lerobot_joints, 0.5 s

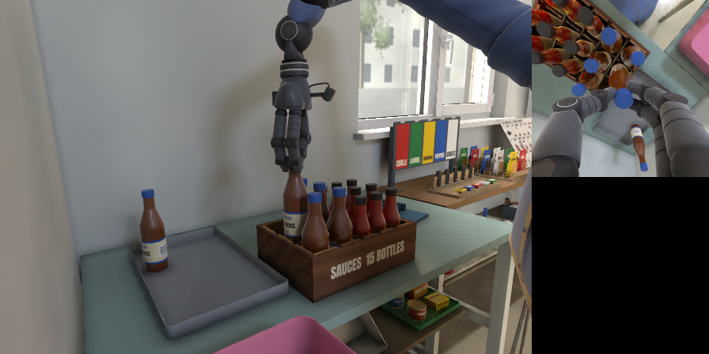R joints 133 24 -113 125 -62 29 96, 573 -20 273, 0 3 -100, -8 100 3, 13, tips 0 -17 175, 15 18 177, -15 19 177. Torso joints 573. Base. Camera 261 600 387, 52 -83 -21, -85 -52 -4
{"j1.pos": 133.1, "j2.pos": 23.9, "j3.pos": -113.3, "j4.pos": 125.3, "j5.pos": -62.1, "j6.pos": 28.7, "j7.pos": 96.3, "grip.pos": 9, "thumb_x.pos": 0.0, "thumb_y.pos": -17.3, "thumb_z.pos": 175.0, "index_x.pos": 15.2, "index_y.pos": 18.3, "index_z.pos": 176.7, "middle_x.pos": -15.2, "middle_y.pos": 18.6, "middle_z.pos": 176.7, "t1.pos": 573.0, "forward.pos": 0.0, "left.pos": 0.0, "turn_left.pos": 0.0}

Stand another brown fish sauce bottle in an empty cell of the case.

{"j1.pos": 129.2, "j2.pos": 23.2, "j3.pos": -115.2, "j4.pos": 126.7, "j5.pos": -60.4, "j6.pos": 22.9, "j7.pos": 97.4, "grip.pos": 0, "thumb_x.pos": 0.0, "thumb_y.pos": 4.5, "thumb_z.pos": 164.1, "index_x.pos": 15.2, "index_y.pos": 0.6, "index_z.pos": 169.4, "middle_x.pos": -15.2, "middle_y.pos": 0.1, "middle_z.pos": 169.1, "t1.pos": 573.4, "forward.pos": 0.0, "left.pos": 0.0, "turn_left.pos": 0.0}
